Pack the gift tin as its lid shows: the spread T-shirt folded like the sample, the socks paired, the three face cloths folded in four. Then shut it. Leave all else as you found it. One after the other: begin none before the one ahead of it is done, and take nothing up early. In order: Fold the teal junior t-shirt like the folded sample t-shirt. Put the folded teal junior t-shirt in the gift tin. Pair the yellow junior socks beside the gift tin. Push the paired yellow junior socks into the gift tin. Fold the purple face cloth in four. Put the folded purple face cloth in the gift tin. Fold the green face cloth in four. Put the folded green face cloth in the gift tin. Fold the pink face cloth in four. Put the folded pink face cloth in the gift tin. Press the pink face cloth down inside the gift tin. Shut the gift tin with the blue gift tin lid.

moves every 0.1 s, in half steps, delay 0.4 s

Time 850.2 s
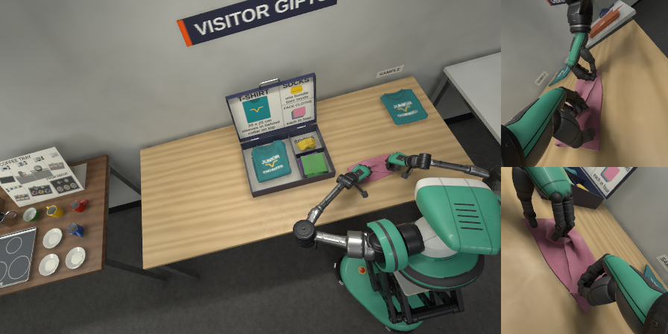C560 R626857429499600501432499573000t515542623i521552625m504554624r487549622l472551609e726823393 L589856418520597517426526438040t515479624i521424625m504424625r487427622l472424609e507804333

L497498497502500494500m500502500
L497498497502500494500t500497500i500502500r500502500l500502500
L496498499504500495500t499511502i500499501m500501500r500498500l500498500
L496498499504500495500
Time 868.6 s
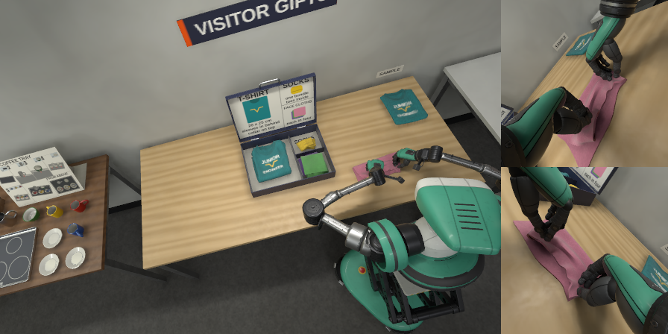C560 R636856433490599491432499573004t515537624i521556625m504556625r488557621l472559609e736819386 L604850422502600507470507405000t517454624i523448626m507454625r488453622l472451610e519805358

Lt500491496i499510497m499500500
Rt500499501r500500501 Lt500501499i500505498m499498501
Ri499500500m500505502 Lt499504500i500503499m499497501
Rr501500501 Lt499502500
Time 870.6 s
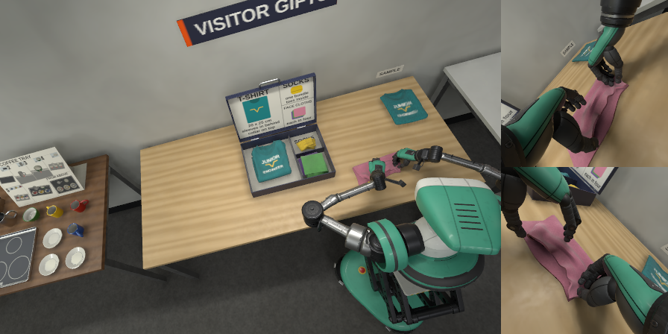C560 R636856433490599491432499573004t515537624i521556625m504556625r487557621l472559609e736819386 L606849422505598518473519405070t514496624i521410625m504410625r488410622l472409609e518808357

Ri499500500r501501501 L506500499508498496500
L503500500508498496500
Rt501499500 L503500500507498498500
L503502500506500499500
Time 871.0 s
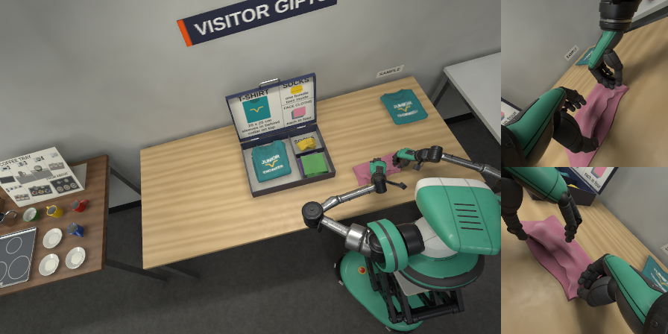C560 R636856433490599491432499573004t515537625i522556625m504556625r487557621l472559609e736819386 L607849422506597524475525407070t514496624i521410625m504410625r487410622l472409609e519809356

L503502500504500498500
Rt501499500 L502500501
hold
hold
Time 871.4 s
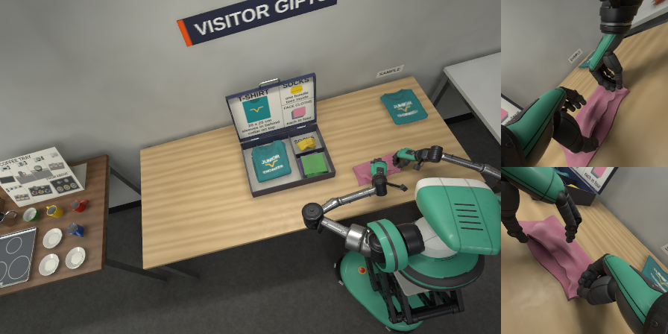C560 R636856433490599491432499573004t515538625i521556625m504556625r488557622l472559609e736819386 L608849422508595530476531408070t514496624i521410625m504410625r487410622l472409609e518811355

Rt501499500m500505502r499500500
hold
Ri501499500
L502502501
L502506501
L500510500e502498501
Rt500499500 L500512500
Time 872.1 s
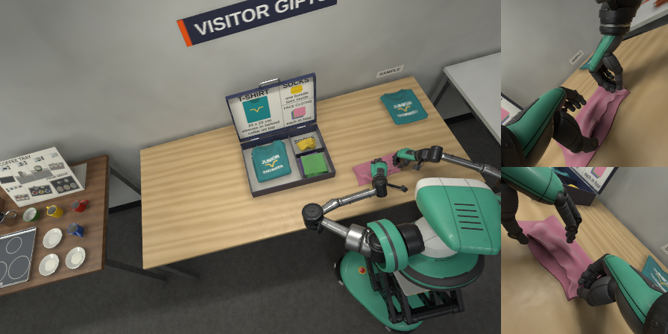C560 R636856433490599491432499573004t515537624i521556625m504556625r487557622l472559609e736819386 L609849422508595531477532408070t514496624i521410625m504410625r487410622l472409609e518811355

Rr501500500 L500514503
Ri499500500 L502514501
L502512501
L502510501
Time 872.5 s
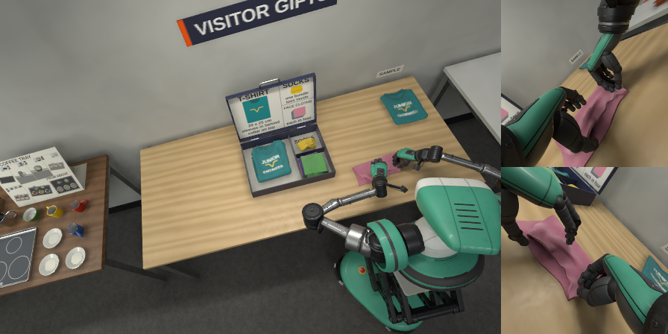C560 R636856433490599491432499573004t515537624i522556626m504556625r487557622l472559609e736819386 L609850422508595531477532408070t514496624i521410625m504410625r487410622l472409609e519811355

L500508503
hold
Rr499500500 L500502500
Rm500505503
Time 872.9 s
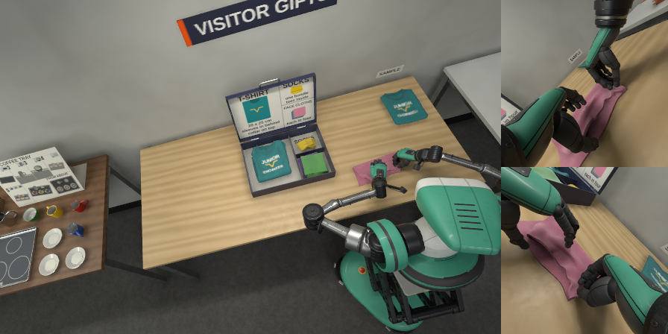C560 R636856433490599491432499573004t515537624i521556626m504556625r488557622l472559609e736819386 L609853422508595531476532408070t514496624i521410625m504410625r487410622l472409609e519813355

hold
hold
L499500504
L499500507
L501500511
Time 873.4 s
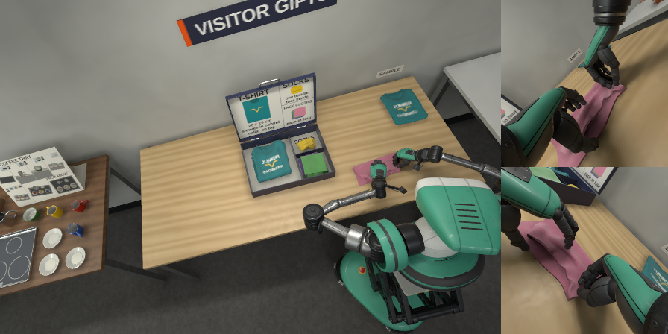C560 R636856433490599491432499573004t515537624i521556626m504556625r487557622l472559609e736819386 L609854422508595531476532408070t514496624i521410625m504410625r487410622l472409609e519813355

Ri500501499m499505502 L500500513
L500500516
L499500517
Rr501501499 L499500517
L499500517
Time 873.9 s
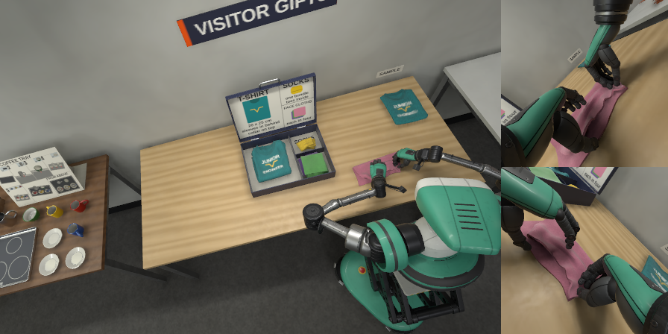C560 R636856433490599492432499573004t515537624i521556625m504556625r487557622l472559609e736819386 L609854424508595531476532408070t514496624i521410625m504410625r487410622l472409609e520813355

Ri501500501 L497500519
Rm500505503 L499500517
Rr500500501 L500500516
Rt501499501 L500500513
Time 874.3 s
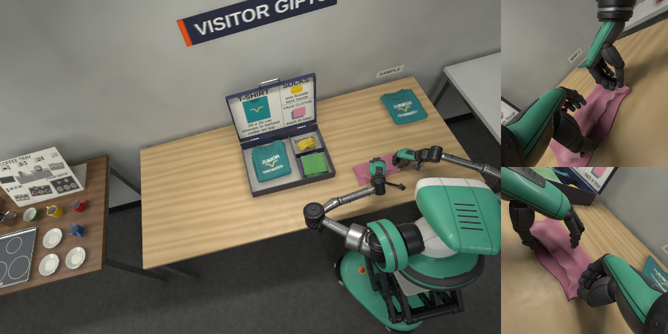C560 R636856433490599491432499573004t515537624i521557624m504556625r488557621l472559609e736819386 L609854427508595531476532408070t515496624i521410625m504410625r487410622l472409609e520813357

Rr499500501 L499500510
Rr499500501 L499500507
Ri499499500
Rm500506502 Lt501500501
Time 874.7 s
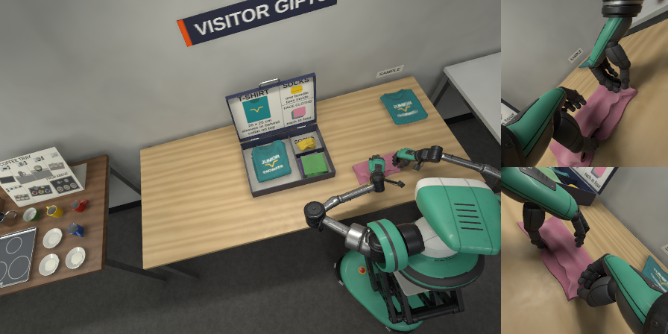C560 R636856433490599491432499573004t515537624i522557625m504556625r488557621l472559609e736819386 L609854431508595531476532408070t515496624i521410625m504410625r487410622l472409609e521813358

hold
hold
Rt500499500 Lt500499500
hold
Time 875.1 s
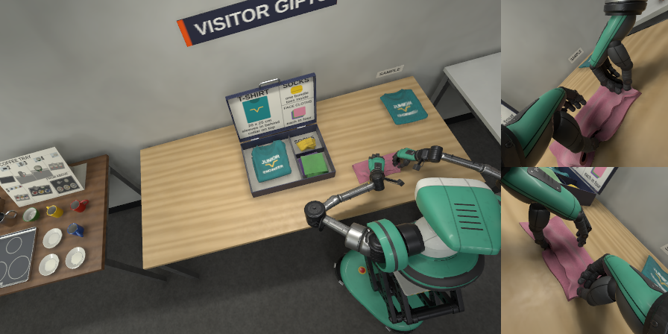C560 R636856433490599491432499573004t515537625i521556625m504556625r487557622l472559609e736819386 L609854432508595531476532408071t515496624i521410625m504410625r487410622l472409609e521813358

hold
L499498502
L499494502
hold
Rm499505503r500500499
hold
Rr501500500
hold
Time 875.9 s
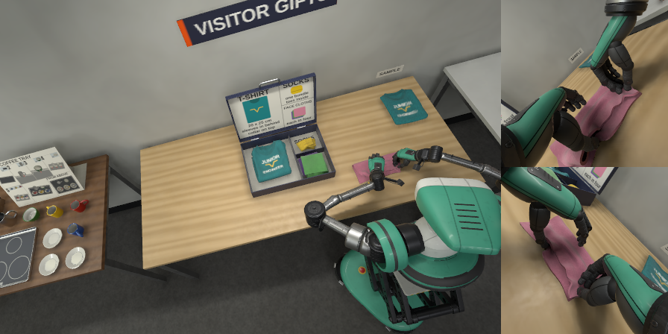C560 R636856433490599491432499573004t515537624i521556626m504557625r487557622l472559609e736819386 L609853432508595531476532408070t515496625i521410625m504410625r487410622l472409609e521813358

L502500501
Le502494504
Rt501498500i501500500 L501500506
Rm500506503r499500500 L501500508
L501500508
L499498510
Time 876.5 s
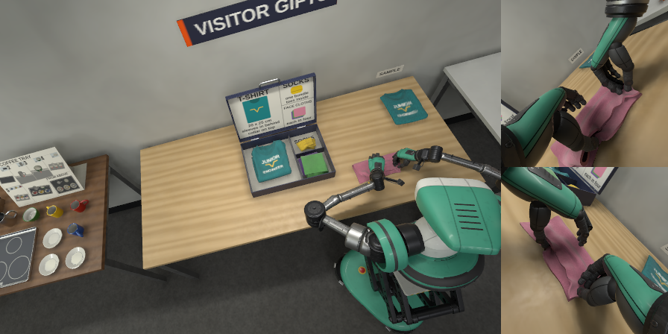C560 R636856433490599491432499573004t515537624i521556625m504556625r488557622l472559609e736819386 L609853432508595531477532408070t515496625i521410625m504410625r487410622l472409609e521812358

L499498510
Ri499501500r500501500 L501500508
Rt501499501 L501502508
hold
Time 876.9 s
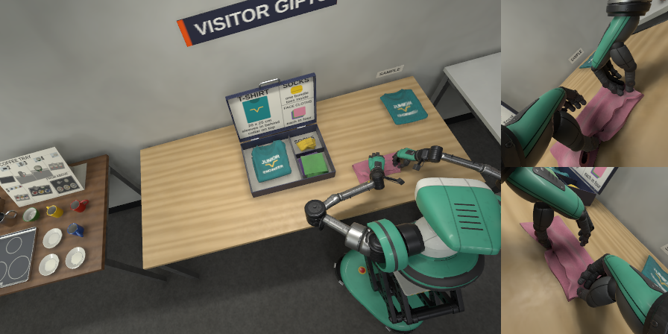C560 R636856433490599491432499573004t515537624i522556625m504556625r487557621l472559609e736819386 L609853434508595531476532408070t515496625i521410625m504410625r487410622l472409609e522812359

L501500506
hold
hold
hold
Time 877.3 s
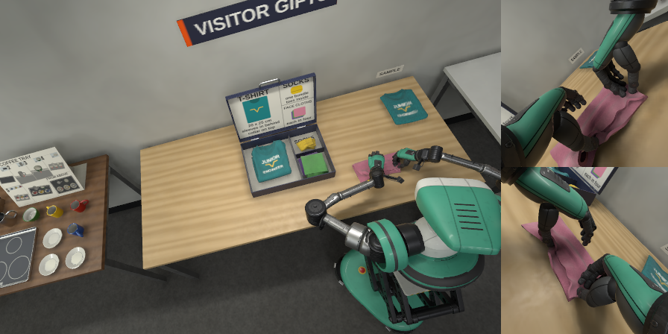C560 R636856433490599491432499573004t515537624i521557625m504556625r487557621l472559609e736819386 L609853435508595531476532408070t515495625i521410625m504410625r487410622l472409609e522812360

hold
Rt500499500
Ri500499500r500500501
L499500502
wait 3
Rm500506502 L500502497
Rr500501500 L499502494
Ri501500499 L499504492
L501504490
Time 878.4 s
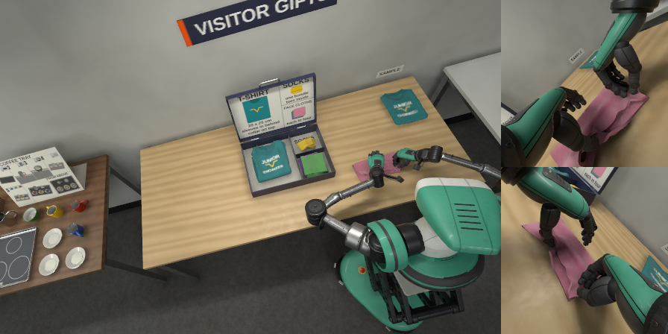C560 R636856433490599491432499573004t515537624i521556626m504556625r487557622l472559609e736819386 L609853436508595531477532408070t515496625i521410625m504410625r487410622l472409609e522812360

L502504486
L500502484
Rm499506503 L499502486
Ri499499501 L500502484
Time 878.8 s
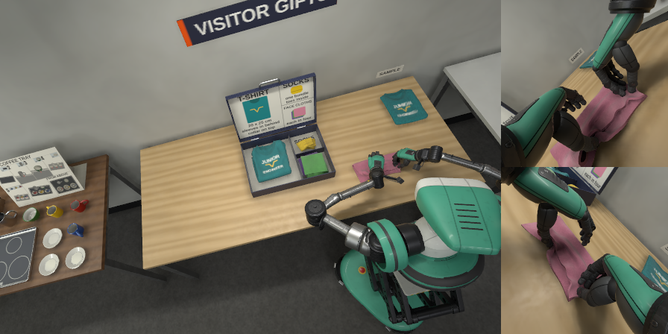C560 R636856433490599491432499573004t515537624i522556625m504556625r488557622l472559609e736819386 L609853434508595531477532408070t515495625i521410625m504410625r487410622l472409609e522812359

L500502484
L500500484
L500500484
L500500484
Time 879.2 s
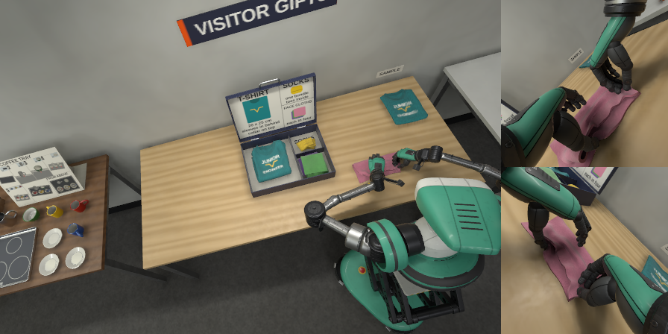C560 R636856433490599491432500573004t515537624i522556625m504557625r488557622l472559609e736819386 L609854430508595531477532408070t515495625i521410625m504410625r487410622l472409609e521813358

Rt501499500 L500500487
L501500490e496494499
Ri500500499m500505503r500500499 L501500493
L499500494
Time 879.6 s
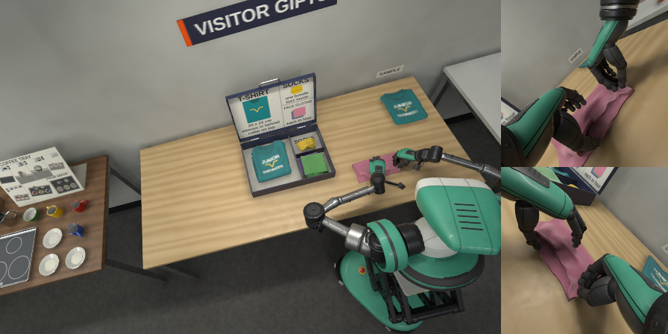C560 R636856433490599491432499573004t515537624i521556626m504557625r488557622l472559609e736819386 L609854427508595531476532408070t515495625i521410625m504410625r487410622l472409609e520813356

L500500497500500500500
hold
Rm500506503r500500501
hold
